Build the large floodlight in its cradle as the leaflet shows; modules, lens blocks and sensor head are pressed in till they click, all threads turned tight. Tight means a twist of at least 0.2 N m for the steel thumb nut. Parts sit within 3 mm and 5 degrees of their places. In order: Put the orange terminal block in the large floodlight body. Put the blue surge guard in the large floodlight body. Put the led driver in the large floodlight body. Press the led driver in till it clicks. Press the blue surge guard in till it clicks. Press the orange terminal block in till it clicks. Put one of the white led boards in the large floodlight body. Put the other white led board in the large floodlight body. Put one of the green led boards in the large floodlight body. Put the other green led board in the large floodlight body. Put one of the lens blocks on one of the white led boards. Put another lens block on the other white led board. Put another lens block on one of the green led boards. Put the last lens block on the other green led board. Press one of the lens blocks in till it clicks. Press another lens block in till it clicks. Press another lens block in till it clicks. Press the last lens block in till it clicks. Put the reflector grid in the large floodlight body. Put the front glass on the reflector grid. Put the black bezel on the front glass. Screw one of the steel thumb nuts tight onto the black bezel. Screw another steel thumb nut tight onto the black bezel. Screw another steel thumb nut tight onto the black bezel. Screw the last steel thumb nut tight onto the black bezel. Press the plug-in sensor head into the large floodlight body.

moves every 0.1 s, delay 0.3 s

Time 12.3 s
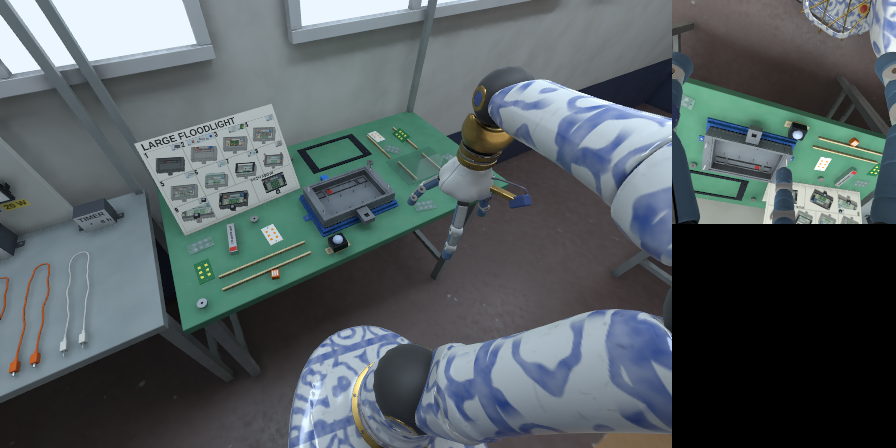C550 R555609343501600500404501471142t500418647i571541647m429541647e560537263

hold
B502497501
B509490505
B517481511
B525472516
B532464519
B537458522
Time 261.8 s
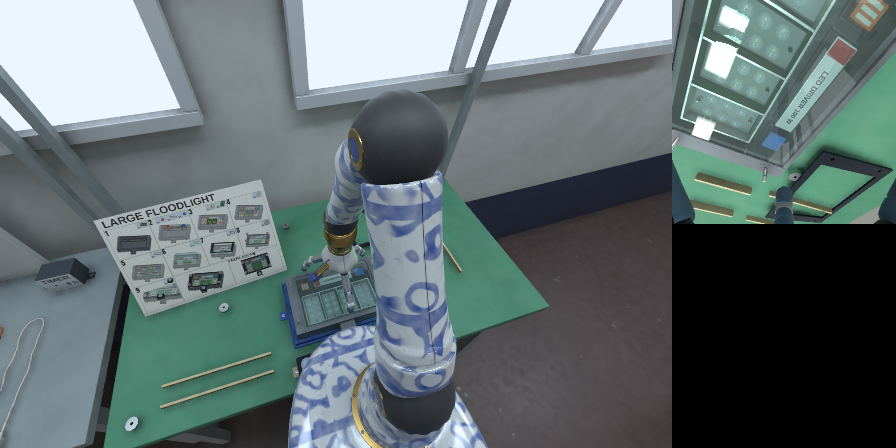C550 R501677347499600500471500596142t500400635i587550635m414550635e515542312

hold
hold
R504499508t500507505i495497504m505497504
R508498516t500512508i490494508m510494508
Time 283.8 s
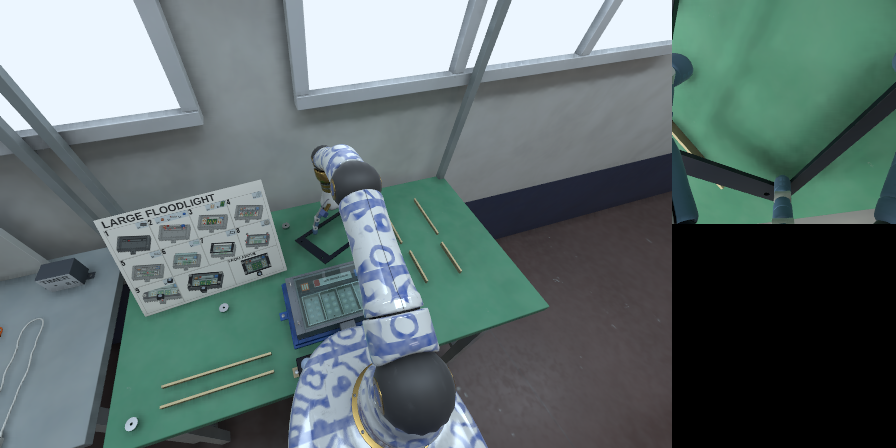C550 R504690406521595477437531571142t500419645i579545641m422543642e510592351

Rt500464477
Ri502514494m486526481
Rt500463476i502515494
Rt500462475m486527480
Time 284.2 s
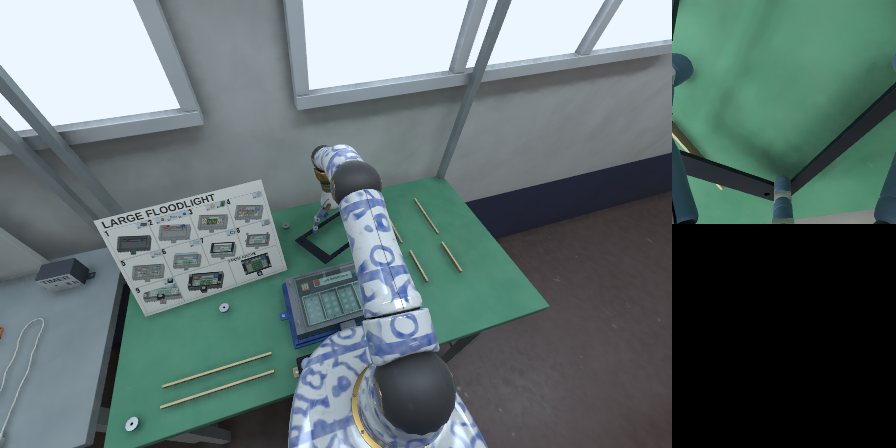C550 R503690406521595477437531571142t500419645i579545641m422543642e509592350

Ri502515493m485527480
hold
Ri503515493m485528479
Rt500461474m485528479
Ri503515494m484528478
hold
Rt500461473m484528477
Rt500460473i503516493
Rt500460473m483528477
Rt500459473i504516493m483529477
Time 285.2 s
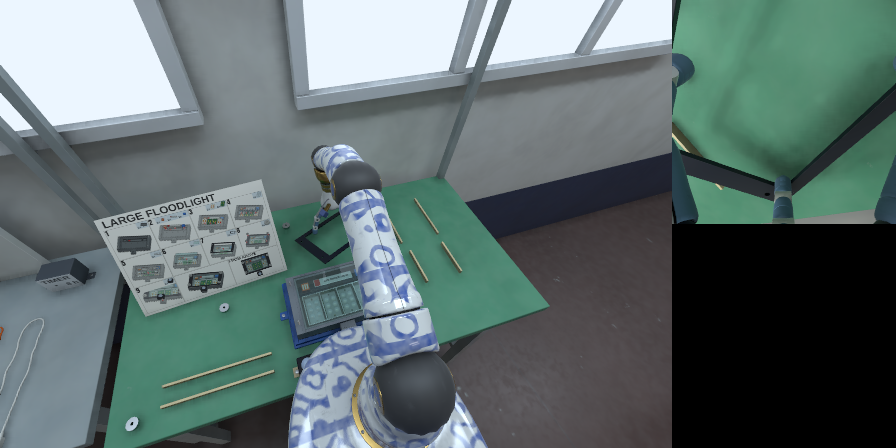C550 R503690406521595477437531571142t500420645i579545641m422544642e509592350

R500492500t500459472m483529476
R500483500m482529475
R500471499501502501500i504516492m482529473
R500462498502503501500m482529472
R501453494503504501500t500458472m481530471
R501449488504506502500t500458471i504516491m482529470
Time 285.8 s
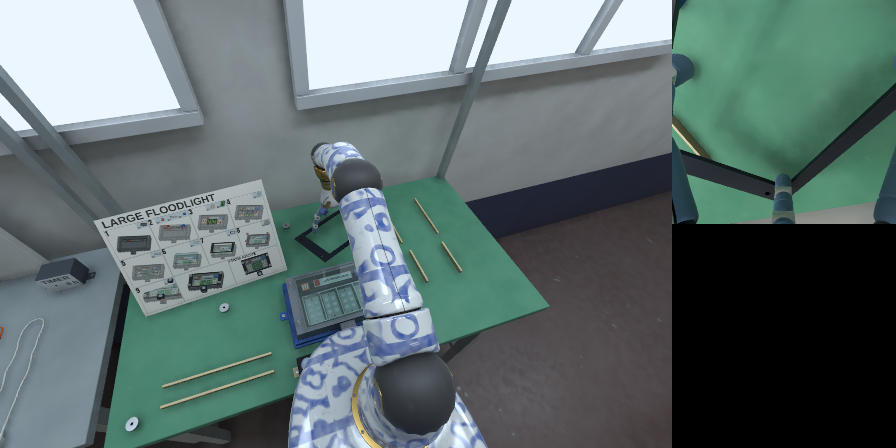C550 R503686406521595477437531571142t500420645i579545642m422544644e509590350

R501456475505508502500m484529472
R500466462505508502500i505517491m487528474
R500481452505508503500m489527476
R500494447505509504500t500457470m492526477
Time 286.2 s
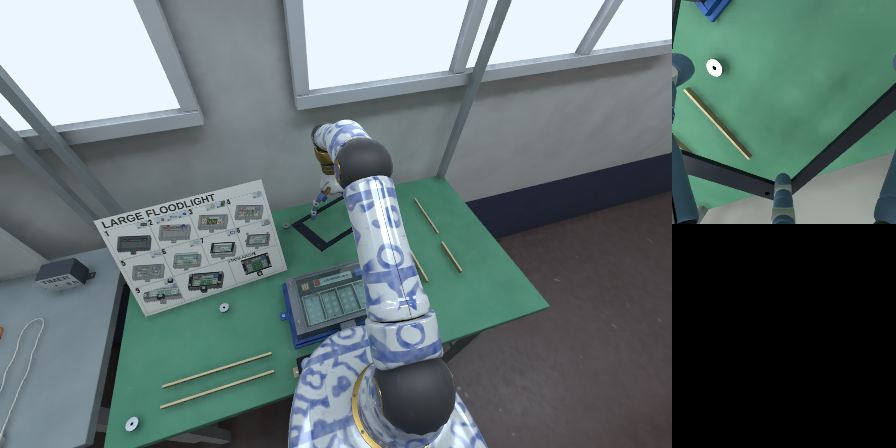C550 R503667403517597481441525577142t500420645i579545641m422544644e511574343

R500503445505509504500m494525479
R500507445505509504500m496524479
R500510446504508503500t500458470
R500512446504508503500i504519491
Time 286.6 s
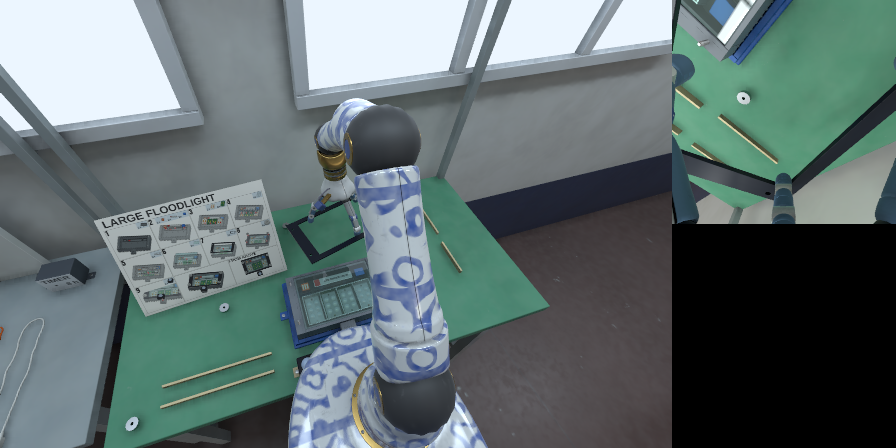C550 R503659384511599489450515586142t500420645i579545641m422544645e515552326

R499515451503507503500i503520491m494525483
R500519459502505503500i503521491m492526486
R500523471501504502500i503522491m489526486
R500524483501503502500m487527486
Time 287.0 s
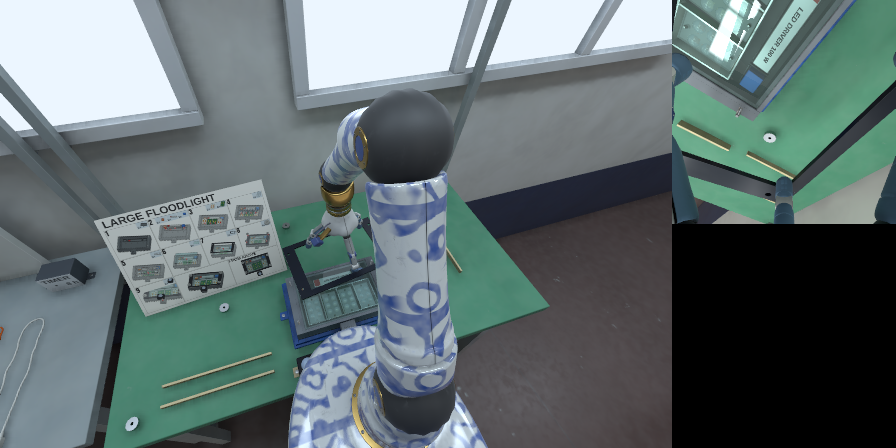C550 R503663360505600497461505592142t500418645i581543641m426544638e517541310

R500520492i503523491m486527486
R501515497i504522490m486528486
R500507499m485528484
R500502500i505522489m484528483
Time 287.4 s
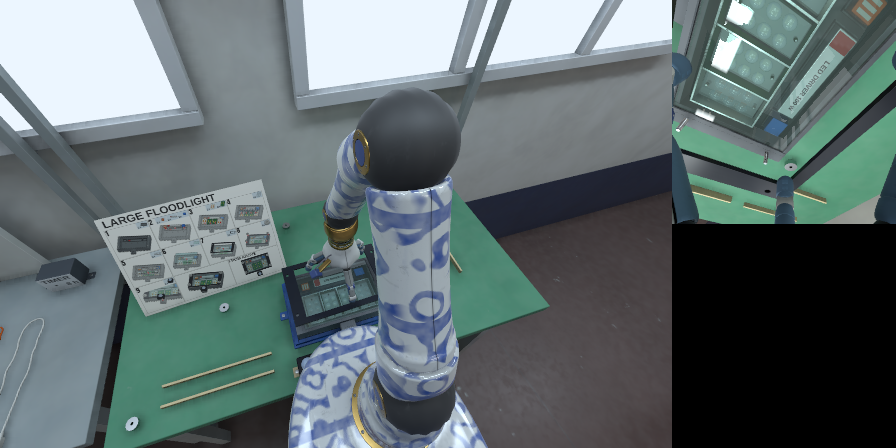C550 R503673347502600500468500595142t500419645i580544641m427544639e516540308

Rm483528480
Ri505522488m482528479
Rm481529477
R500499500500501499500i506522487m481529476
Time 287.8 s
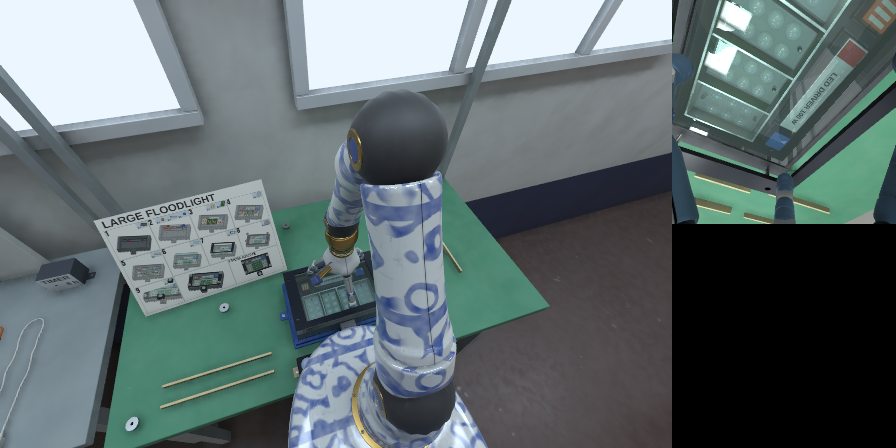C550 R503677346501600500468501595142t500420645i579545642m426544643e515542311

R500500500502502497500m481529475
R500501500502502497500i507521488m481529475
R500502500t500457471i507521488m481529475
Rm481529474
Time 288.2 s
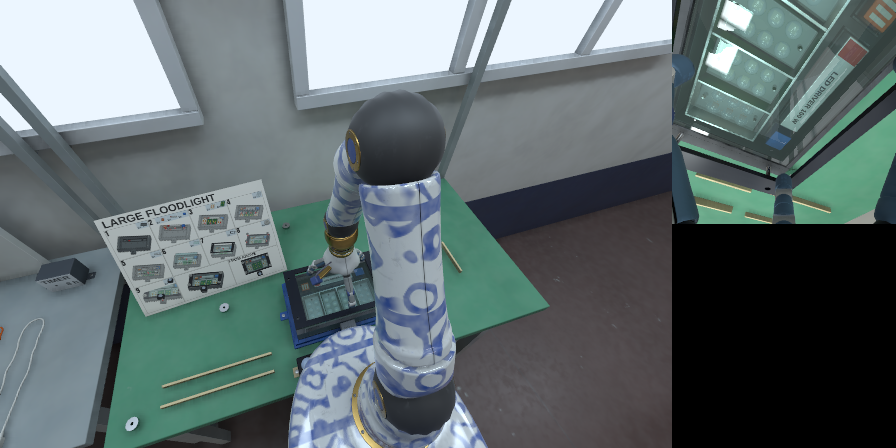C550 R503677347502600500469501595142t500420645i578546641m423544643e514542311

Rm480529473
Ri508520488m480529472
Rm481529470
Rm481529470
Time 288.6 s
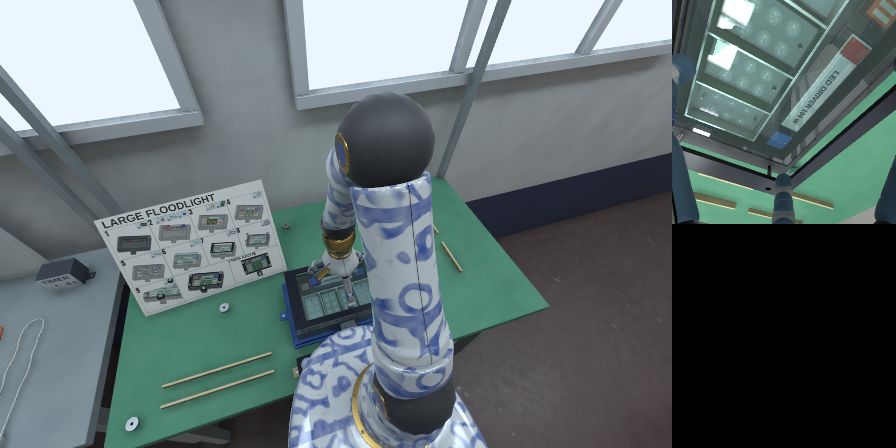C550 R503678347504600502470500595142t500421646i578547641m422544644e512542311

Ri508520487m483529471
Rm485528473
Rm487527474
Ri509519487m489526476
Ri509519488m492525478
Rm494524479
R501500500m496523480
R501501499m495523479
R501502499500499499500t500457470
R500502499i507522488
R500502500500500500500m492523487
